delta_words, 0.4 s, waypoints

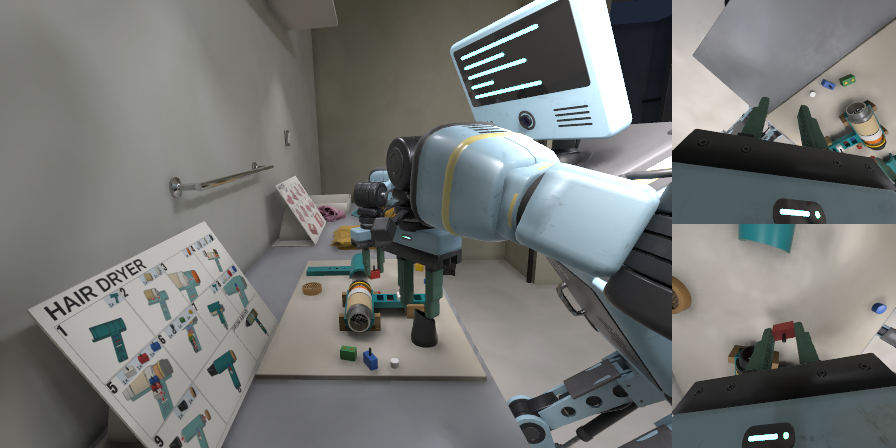R 88 347 882, 2 100 -1, 94 -1 35, 29. L 113 239 465, 1 100 1, -53 0 85, 41. Base. Camera 424, -1 23 97, 100 5 0

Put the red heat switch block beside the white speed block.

R right 11 up 28 near 58 tipnear 1 ccw 29 tipright 1 close 4 L right 0 B500500500
